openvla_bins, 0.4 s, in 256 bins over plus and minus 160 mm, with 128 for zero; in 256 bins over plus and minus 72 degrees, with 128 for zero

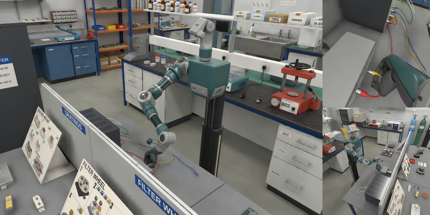R -72 346 1420, -16 99 -1, -60 -9 80, 0, tips 18 35 106, 19 56 108, 6 45 62, -10 44 55, -22 43 50. Base. Camera 946, 1 -91 -42

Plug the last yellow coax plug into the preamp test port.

129 128 127 128 128 128 2 128 128 128 128 128 128 128 128 128 128 128 128 128 128 128 128 128 128
